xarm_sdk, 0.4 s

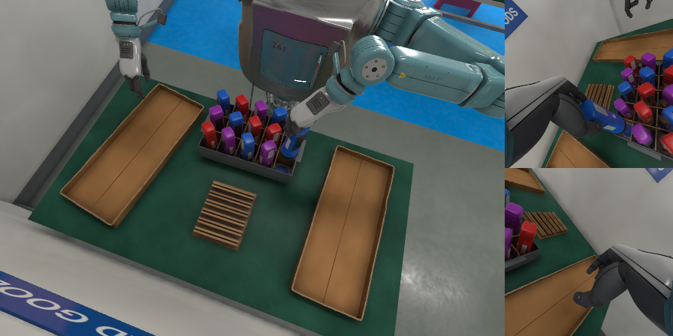R 402 -370 1030, 0 -1 -100, 97 26 0, 30, tips 16 16 124, 15 78 125, 7 44 74. L 416 92 1095, -10 1 -99, -78 63 9, 22, tips 15 -21 124, 15 -72 125, 7 -45 63. Base. Camera 777 69 1642, -37 -9 -93, -34 94 5
right.set_servo_cartesian([402.4, -369.9, 1030.2, 179.9, 0.3, 105.1])
right.set_gripper_position(262)
right.move_thumb(15.6, 16.1, 123.9)
right.move_index(14.9, 77.6, 125.3)
right.move_middle(6.6, 43.8, 73.9)
left.set_servo_cartesian([415.7, 92.2, 1095.2, 174.9, -3.2, -128.6])
left.set_gripper_position(197)
left.move_thumb(14.9, -21.4, 124.2)
left.move_index(15.1, -72.2, 124.9)
left.move_middle(6.6, -45.1, 63.0)
base.move(0.0, 0.0, 0.0)

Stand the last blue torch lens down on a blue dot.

right.set_servo_cartesian([402.5, -369.7, 1030.3, 179.9, 0.4, 105.1])
right.set_gripper_position(264)
right.move_thumb(15.7, 16.0, 123.9)
right.move_index(14.8, 77.8, 125.3)
right.move_middle(6.6, 43.8, 74.1)
left.set_servo_cartesian([416.1, 92.3, 1044.3, 174.5, -4.5, -132.4])
left.set_gripper_position(61)
left.move_thumb(15.6, -36.2, 121.3)
left.move_index(16.5, -57.9, 121.8)
left.move_middle(6.6, -44.3, 63.0)
